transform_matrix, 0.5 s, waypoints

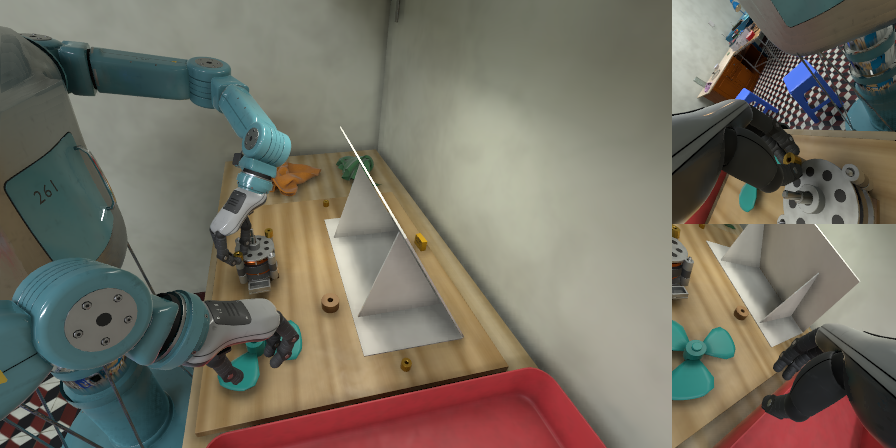R 429 -308 166, 0 0 -100, 92 39 0, 32, tips 15 23 124, 24 70 125, 6 70 126. L 389 -32 113, 0 0 -100, 69 73 0, 8, tips 16 -33 124, 25 -56 126, 6 -57 125. Base. Camera 482 -544 547, 16 79 -60, 98 -20 1
right matrix: -0.390 0.921 0.005 0.429 0.921 0.390 -0.001 -0.308 -0.003 0.004 -1.000 0.166; gripper: 0.032; thumb: 0.015 0.023 0.124; index: 0.024 0.070 0.125; middle: 0.006 0.070 0.126
left matrix: -0.727 0.687 0.004 0.389 0.687 0.727 0.002 -0.032 -0.002 0.004 -1.000 0.113; gripper: 0.008; thumb: 0.016 -0.033 0.124; index: 0.025 -0.056 0.126; middle: 0.006 -0.057 0.125
base: 0.000 0.000 0.000

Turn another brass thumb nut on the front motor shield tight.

right matrix: -0.390 0.921 0.004 0.429 0.921 0.390 -0.001 -0.308 -0.002 0.004 -1.000 0.166; thumb: 0.015 0.024 0.124
left matrix: -0.421 0.907 -0.001 0.389 0.907 0.421 0.002 -0.032 0.002 0.000 -1.000 0.113; gripper: 0.000; thumb: 0.016 -0.042 0.121; index: 0.022 -0.047 0.122; middle: 0.006 -0.052 0.122
